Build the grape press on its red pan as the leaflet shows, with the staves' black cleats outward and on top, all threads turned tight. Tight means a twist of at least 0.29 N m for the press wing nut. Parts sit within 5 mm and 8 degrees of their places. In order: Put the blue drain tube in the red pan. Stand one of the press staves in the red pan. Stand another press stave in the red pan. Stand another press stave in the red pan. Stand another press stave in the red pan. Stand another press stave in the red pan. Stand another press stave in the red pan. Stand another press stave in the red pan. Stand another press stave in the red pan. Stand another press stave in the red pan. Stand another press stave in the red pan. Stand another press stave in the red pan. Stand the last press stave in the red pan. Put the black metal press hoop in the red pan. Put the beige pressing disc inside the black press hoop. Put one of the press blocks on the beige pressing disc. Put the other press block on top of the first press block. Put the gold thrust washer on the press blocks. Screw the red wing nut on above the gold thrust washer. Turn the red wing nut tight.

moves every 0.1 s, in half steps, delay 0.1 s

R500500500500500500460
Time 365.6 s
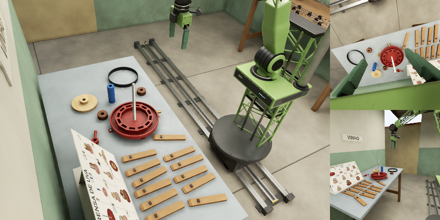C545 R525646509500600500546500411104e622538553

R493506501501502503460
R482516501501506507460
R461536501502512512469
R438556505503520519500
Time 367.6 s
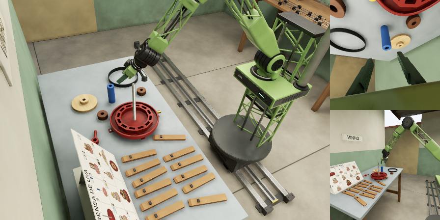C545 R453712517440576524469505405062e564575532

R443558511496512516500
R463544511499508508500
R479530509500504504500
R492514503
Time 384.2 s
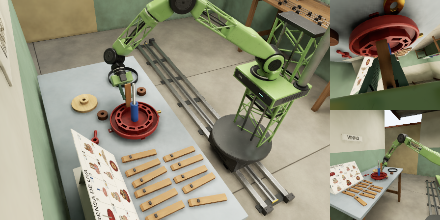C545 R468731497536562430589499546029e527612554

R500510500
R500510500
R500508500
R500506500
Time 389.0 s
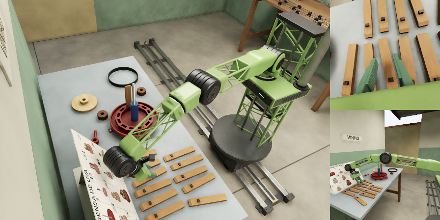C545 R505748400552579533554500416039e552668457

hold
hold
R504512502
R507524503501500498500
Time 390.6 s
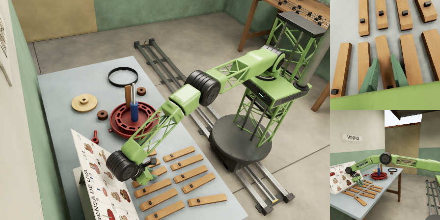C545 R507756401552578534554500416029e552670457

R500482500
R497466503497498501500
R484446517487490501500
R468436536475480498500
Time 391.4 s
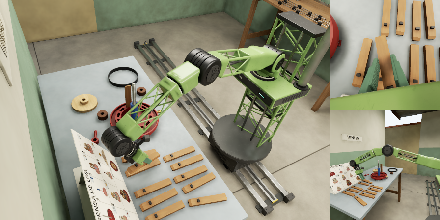C545 R498740413548585524570480432029e550647469

R445462575457462500500
R447462576457462500500
R448466578457462500500
R448468578455462499500
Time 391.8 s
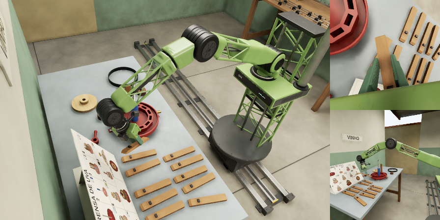C545 R486732429544590508585462464029e545629485

R446474577455462499500
R448478578455462499500
R448482578454462501500
R449486581454462502500
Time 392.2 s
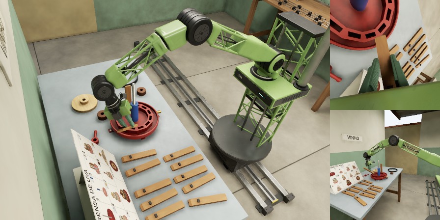C545 R475726446545589490589455504029e539622503

R453488582453462504500
R455488583453460504500
R459490585454460502500
R460494585454462502500
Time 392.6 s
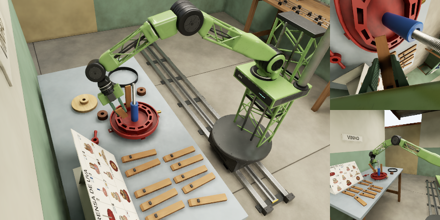C545 R464723464548583473583467544029e531621520

R463494589452462502500
R469496587452462500500
R483504573458466496500
R501510555466472494500
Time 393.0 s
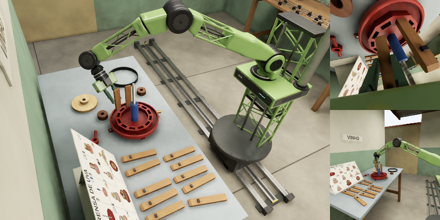C545 R456722483557572460566489574029e522628536

R516512530479484493500
R522512509492492492500
R518506499
hold
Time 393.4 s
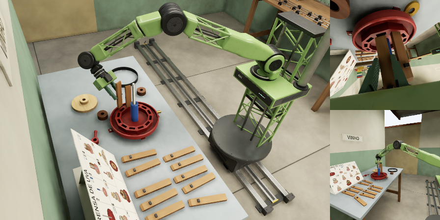C545 R459724491566562457555500584029e518634541

hold
hold
hold
R501504498
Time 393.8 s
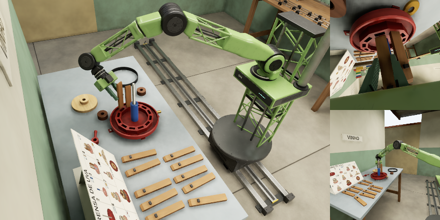C545 R459725491566562457554500584029e518634541

R504508495
R506508496
R505508498
R503510499
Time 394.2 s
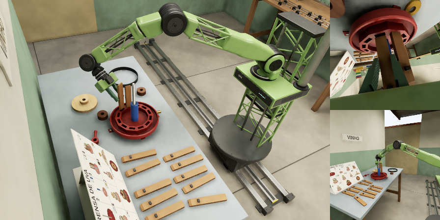C545 R460726490566562457554500584029e518634540

R501512498
R500512500
R500512500
R500512500
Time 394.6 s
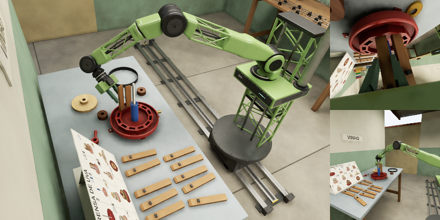C545 R460728490566562457554500584029e518635540

R500512500
R500510500
R500510500
R500512500
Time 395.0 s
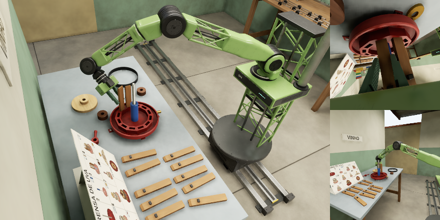C545 R460731490566562457554500584029e518636540

R500512500
R500510500
R500510500
R500508500
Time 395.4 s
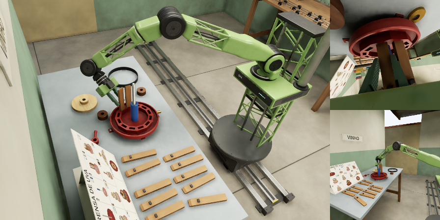C545 R460733490566562457554500584029e517638540

hold
hold
R500500500
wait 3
R500500500500500500510
R500502500500500500506
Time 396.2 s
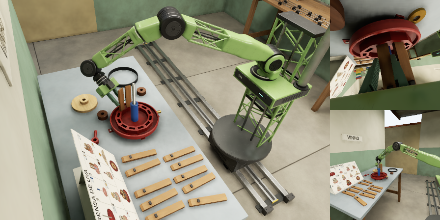C545 R460734490566562457554500584029e517638540

hold
hold
hold
R497498501
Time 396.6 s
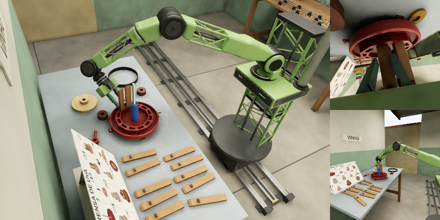C545 R460734490566562457554500584035e517638540

R491496505
R482490512
R466486510504502502500
R445486497515510506500
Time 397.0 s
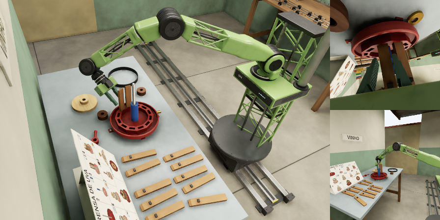C545 R457733492566562457555500584035e516639541

R442494474529518510500
R463500444542526509500
R494502420550530503504
R520502415556532501500
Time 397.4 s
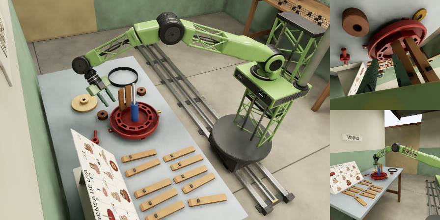C545 R448731484557575465567483573035e516643536

R538504423556532501500
R558502433555530499500
R570504440553530498500
R577502443551530497500
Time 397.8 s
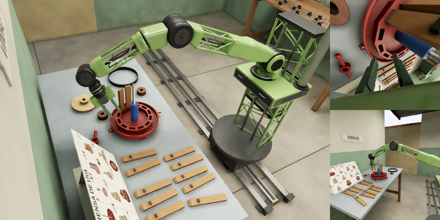C545 R458732468552585486580458543039e524637519

R582502447548532498500
R584506453548532498500
R589506457546534498500
R592508456546536499500
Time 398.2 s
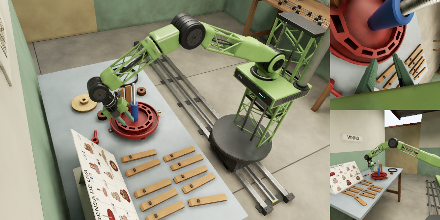C545 R476733457552585505585448504039e534629504

R591508457545536501500
R592510460543536500500
R593516463544536499500
R595516463544536499500
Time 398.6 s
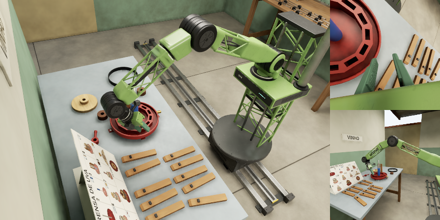C545 R496736448555582518581454464039e544624492

R596516462545536501500
R596516462545536501500
R596518462543536500500
R595520463543538500500
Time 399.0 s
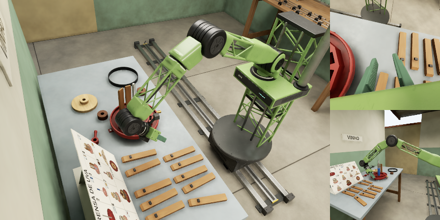C545 R518739439561574529567472431039e552624481

R589520468541534500500
R578522474535528499500
R563524485527520498500
R540520497517512496500
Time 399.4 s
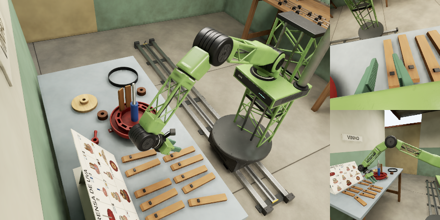C545 R536744433568565534548495413039e558627471

R519516501508506497500
R506508502
hold
R500500500
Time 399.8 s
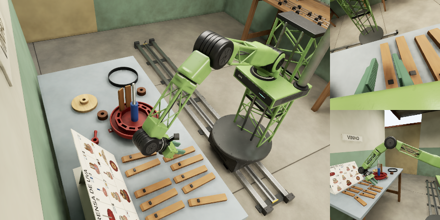C545 R540747433570562535545500411039e558630469

hold
R502506501
R506518502
R508528501503498499500
R508530501
R507528503500500500500
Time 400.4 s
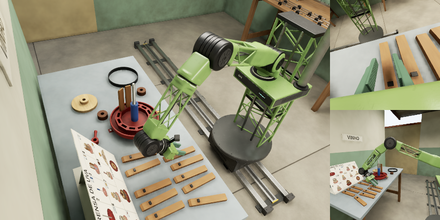C545 R541750433570561536545500411039e558632468

R507518505
R504512502
R502508501
R502504501500500500476
